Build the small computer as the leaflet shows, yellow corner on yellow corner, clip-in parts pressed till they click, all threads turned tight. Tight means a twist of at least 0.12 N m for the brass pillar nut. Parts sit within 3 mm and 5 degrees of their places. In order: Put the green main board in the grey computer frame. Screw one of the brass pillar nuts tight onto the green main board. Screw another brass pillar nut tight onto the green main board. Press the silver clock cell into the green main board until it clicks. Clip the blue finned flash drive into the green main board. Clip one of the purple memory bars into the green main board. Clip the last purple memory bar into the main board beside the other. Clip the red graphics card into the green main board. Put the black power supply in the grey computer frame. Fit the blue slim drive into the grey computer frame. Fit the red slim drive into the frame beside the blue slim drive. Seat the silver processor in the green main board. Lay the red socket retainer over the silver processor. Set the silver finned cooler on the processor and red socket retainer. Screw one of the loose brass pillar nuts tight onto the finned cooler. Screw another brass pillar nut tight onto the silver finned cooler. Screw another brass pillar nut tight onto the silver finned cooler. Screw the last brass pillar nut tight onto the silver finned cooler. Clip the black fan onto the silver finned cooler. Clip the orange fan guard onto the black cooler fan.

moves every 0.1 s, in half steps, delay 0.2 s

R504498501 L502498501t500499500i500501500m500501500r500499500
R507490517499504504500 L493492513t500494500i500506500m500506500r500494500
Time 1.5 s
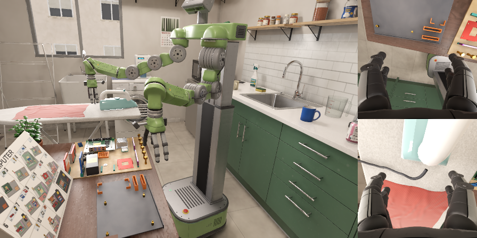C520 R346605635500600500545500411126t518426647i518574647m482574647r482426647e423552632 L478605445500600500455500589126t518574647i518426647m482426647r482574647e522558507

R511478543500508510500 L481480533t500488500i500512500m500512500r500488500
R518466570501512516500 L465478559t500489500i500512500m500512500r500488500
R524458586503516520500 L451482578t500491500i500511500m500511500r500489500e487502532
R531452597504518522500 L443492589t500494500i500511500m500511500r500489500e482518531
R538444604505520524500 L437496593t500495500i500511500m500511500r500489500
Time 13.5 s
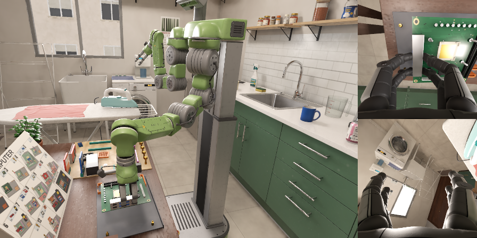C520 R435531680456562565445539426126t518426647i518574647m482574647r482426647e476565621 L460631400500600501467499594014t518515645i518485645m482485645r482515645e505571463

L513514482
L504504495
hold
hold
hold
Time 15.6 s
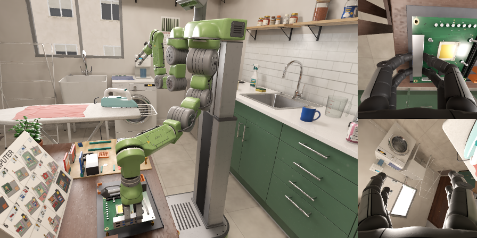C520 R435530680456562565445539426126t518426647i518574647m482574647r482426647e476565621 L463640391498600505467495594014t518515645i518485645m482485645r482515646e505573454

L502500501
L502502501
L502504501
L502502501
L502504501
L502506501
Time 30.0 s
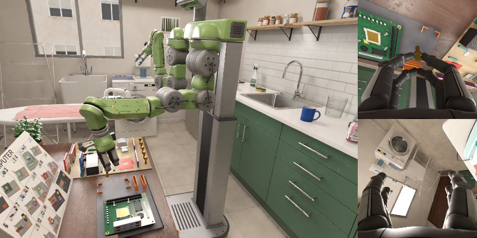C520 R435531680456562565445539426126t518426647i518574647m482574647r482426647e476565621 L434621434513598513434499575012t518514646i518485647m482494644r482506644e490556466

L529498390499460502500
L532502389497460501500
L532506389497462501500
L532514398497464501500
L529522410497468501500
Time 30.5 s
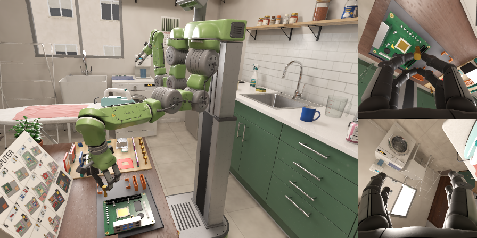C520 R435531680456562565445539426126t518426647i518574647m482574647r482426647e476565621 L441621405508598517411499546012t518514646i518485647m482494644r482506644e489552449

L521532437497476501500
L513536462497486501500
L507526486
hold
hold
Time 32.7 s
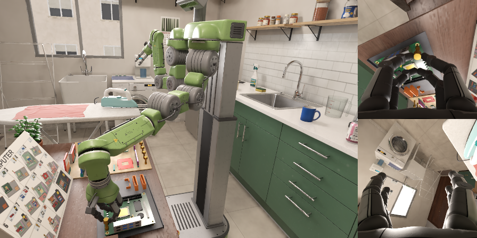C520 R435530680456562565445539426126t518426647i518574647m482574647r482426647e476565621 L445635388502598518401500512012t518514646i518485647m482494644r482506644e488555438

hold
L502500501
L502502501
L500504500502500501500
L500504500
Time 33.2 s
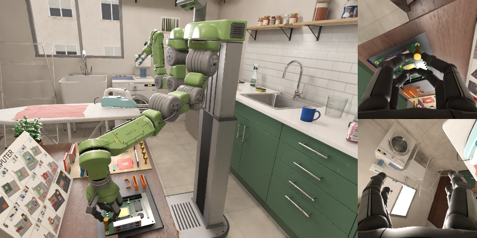C520 R435531680456562565445539426126t518426647i518574647m482574647r482426647e476565621 L445635388502598517401500512012t518514646i518485647m482494644r482506644e488556438

L502504501
L501504503
L498502504
L499500502
Le502530501
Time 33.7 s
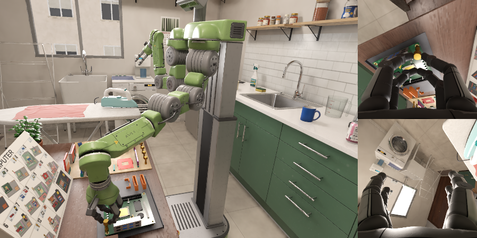C520 R435530680456562565445539426126t518426647i518574647m482574647r482426647e476565621 L444636388502598518401499511012t518514646i518485647m482494644r482506644e488556438

L505500498
L507500499
hold
L503500504
L501500503
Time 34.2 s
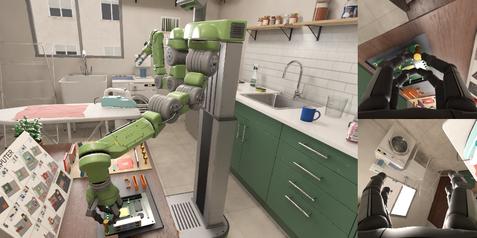C520 R435531680456562565445539426126t518426647i518574647m482574647r482426647e476565621 L445637388501598518401499512012t518514646i518485647m482494644r482506644e488557438

L499502502
hold
hold
hold
hold
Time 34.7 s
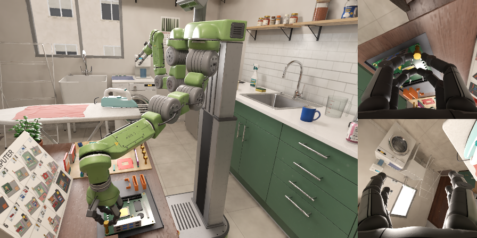C520 R435530680456562565445539426126t518426647i518574647m482574647r482426647e476565621 L445637388502598518401499511012t519513646i518485647m482494644r482506644e488558438

L506500501500548500500
L512502499500594500500
L513502495500616500500
L512500493500616500500
L509500491500616500500
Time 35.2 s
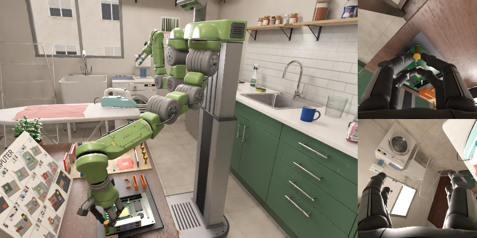C520 R436531680456562565445539426126t518426647i518574647m482574647r482426647e476565621 L447638387510598515420500560012t519513646i518485647m482494644r482506644e486559438

L505500489500618500500
L503500488500618500500
L501500487500618500500
L497500488500618500500
L494502489502618501500
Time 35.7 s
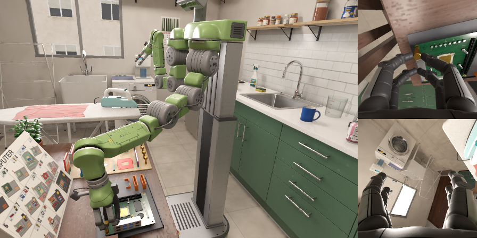C520 R436530680456562565445539426126t518426647i518574647m482574647r482426647e476565621 L449638384518598498511500599012t518513646i518485647m482494644r482506644e486566443

L491500491502618501500
L488500492500618500500
L486500496499618502500
L486500498499618502500
L484500501500618500500
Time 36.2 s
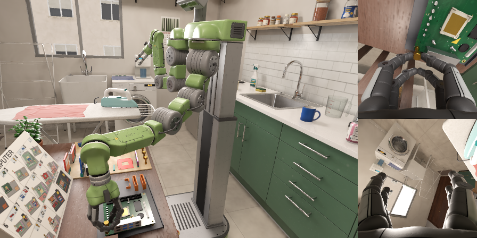C520 R435530680456562565445539426126t518426647i518574647m482574647r482426647e476565621 L446638380510598485587499550012t518514646i518485647m482494644r482506644e490573448

L485500504500616500500
L486500507502616501500
L487500509502618501500t500489496i500512496
L488500512501618503500
L491500515501616503500
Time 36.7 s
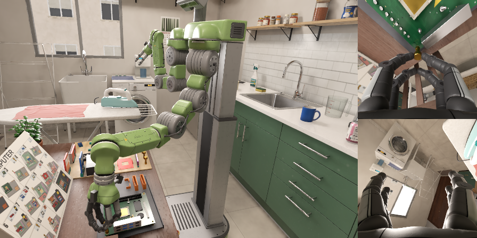C520 R435530680456562565445539426126t518426647i518574647m482574647r482426647e476565621 L442638381491599486581499441012t518515647i518486647m482494644r482506644e495579450

L492500516499616502500
L496500518500618500500
L499500517502618501500
L501500516502616501500
L505500518502616501500
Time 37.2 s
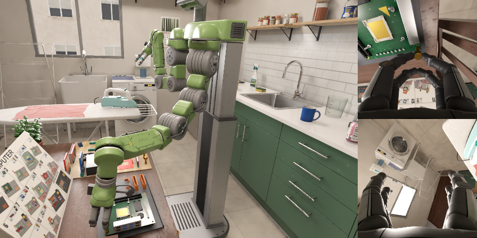C520 R435530680456562565445539426126t518426647i518574647m482574647r482426647e476565621 L440638384483599501490499401012t518515647i518486647m482494644r482506644e495578447

L508500517502616501500
L511500514502618501500
L512500512502610501500
L507500508502570501500
L504500506502528501500
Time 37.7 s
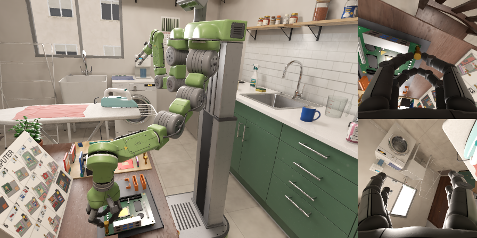C520 R435530680456562565445539426126t518426647i518574647m482574647r482426647e476565621 L442638387491598515414500449012t519514647i518486647m482494644r482506644e492574442

Li500514494
hold
L501498503500500500500
hold
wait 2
L502498501500500500500
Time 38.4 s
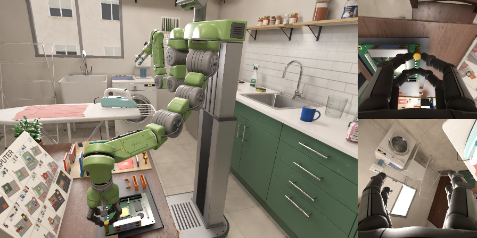C520 R435530680456562565445539426126t518426647i518574647m482574647r482426647e476565621 L443638388494598517405500469012t519513647i518485647m482494644r482506644e491573440

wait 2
L501498503
Lt500491496i500513495
L501500503500498500500t500496498i500507498m500502499r500498499
L500502504500496500500t500501500i500500501m500499500r500501500
L496502503500468500500i500499500m500498500r500502500
L494502499500424500500t500502500i500498500m500498500r500502500
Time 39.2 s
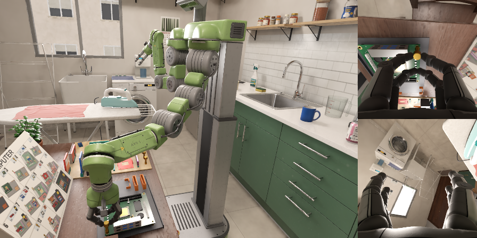C520 R435530680456562565445539426126t518426647i518574647m482574647r482426647e476565621 L443638388494598517405500469013t519514646i518485647m482494644r482507644e491573440

L493500492499392502500t500502500i500498499m500498500r500502500
L493498490499384502500t500503500i500497499m500497500r500503500
L494498489500384500500t500504499m500492501r500507501
L495498487500382500500t500503500m500492502r500508502
L500498487500382500500t500501500m500492502r500507502
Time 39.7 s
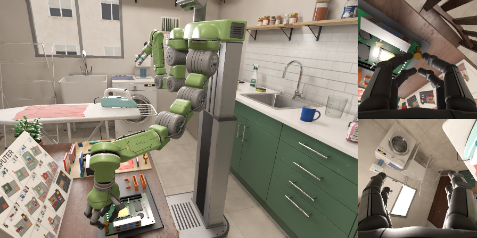C520 R435531680456562565445539426126t518426647i518574647m482574647r482426647e476565621 L441638387485598509444499417019t519517647i518482647m482491644r482509644e494576444

L502498486500382500500r500505502
L504500486500384500500m500497501
L508500488500384500500i500501500
L511500492500382500500
L513498491498382499500
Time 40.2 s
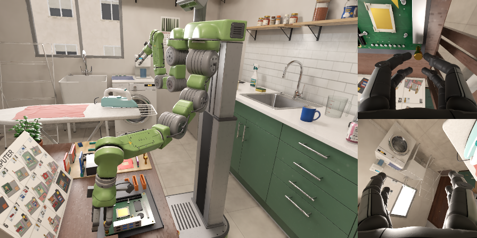C520 R435531680456562565445539426126t518426647i518574647m482574647r482426647e476565621 L440638382484598492544500410023t519519647i518480647m482482646r482518646e496578449

L513498495498382499500
L514498498500384500500e484488497
L515498500500384500500e482486492
L516500503500382500500
L515496505498382499500
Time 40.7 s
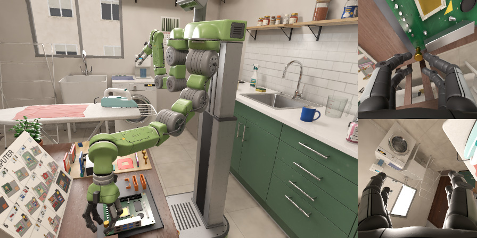C520 R435531680456562565445539426126t518426647i518574647m482574647r482426647e476565621 L444638380499598482600500494022t519519647i518481647m482481646r482519646e493576451

L515498509500382500500
L513498510500384500500
L509498513500382500500
L507498514500382500500
L504498515500382500500
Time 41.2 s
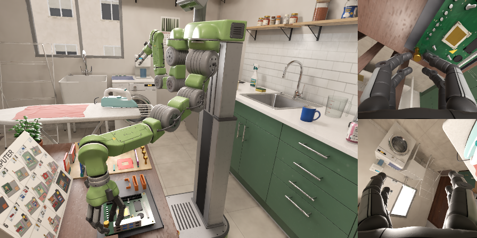C520 R435531680456562565445539426126t518426647i518574647m482574647r482426647e476565621 L448638382516598492547499588022t519519647i518481647m482481646r482519646e487566445

Re499500497 L500498515500382500500e492478474
L498498514500382500500
L496498514500384500500
L492496512500384500500
L489498510500382500500
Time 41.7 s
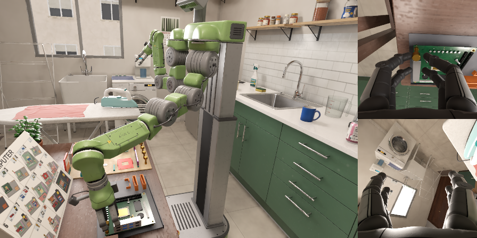C520 R435531680456562565445539426126t518426647i518574647m482574647r482426647e476565621 L448638386516598509455499589022t519519647i518481647m482481646r482519646e485560440

L488500507500382500500
L492498503500412500500
L497498501500458500500
hold
hold
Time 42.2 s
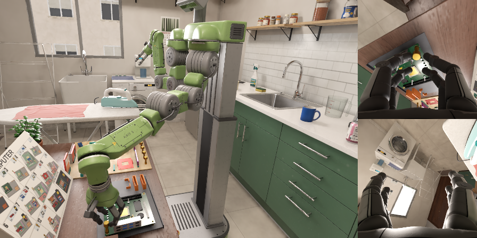C520 R435531680456562565445539426126t518426647i518574647m482574647r482426647e476565621 L444638388502598518400500509022t519519647i518481647m482481646r482519646e487554437

Li500501500
Lt500495500i500505500m500505500r500495500e503508504
L504498502499502502500
L504498502500504500500t500495500i500501500m500505500
L502498501500504500500t500495500m500505500r500495500
Lt500498499i500505498m500503499r500497499
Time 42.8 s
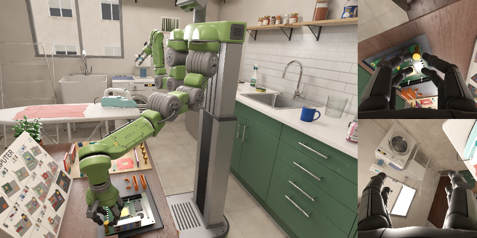C520 R435530680456562565445539426126t518426647i518574647m482574647r482426647e476565621 L444638388501598518400499509016t519515647i518483647m482485647r482515647e487555437

L502500501500510500500t500495498i500512496m500507497r500493497
L507498499500548500500t500493496i500517494m500510495r500490495
L512498497500590500500m500509496r500491496
L513498495499612502500t500491496i500516494m500507497r500493497
L511498492499618502500t500491497
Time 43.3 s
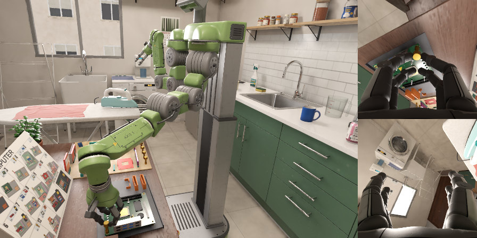C520 R435530680456562565445539426126t518426647i518574647m482574647r482426647e476565621 L445638388506598518405500532013t519513646i518484647m482493644r482507643e486556437

L507496490500618500500
L506496487500618500500
L502498486500618500500
L500498487499618502500
L495498487499618502500
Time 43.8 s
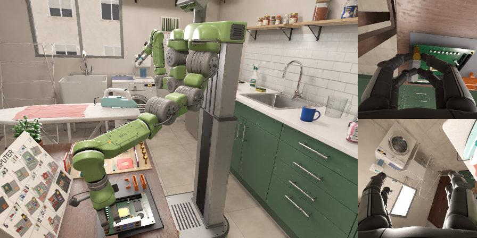C520 R435530680456562565445539426126t518426647i518574647m482574647r482426647e476565621 L449638385518598505479499598012t519513646i518485647m482494643r482506643e486562441

L493498488499618502500
L489498490500618500500
L486498491500618500500
L485498495500618500500
L486498498499618502500
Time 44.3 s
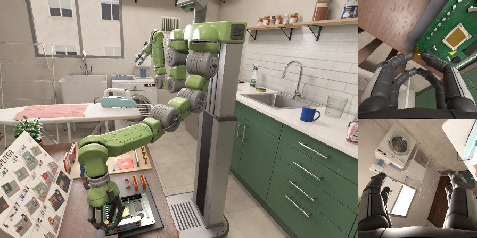C520 R436530680456562565445539426126t518426647i518574647m482574647r482426647e476565621 L447638381513598487574499567012t518513647i518485647m482494643r482506643e490572448

L484498501501618503500
L485498504502618501500
L485498508500618500500
L486498511499618502500i500513495
L488498512501618503500
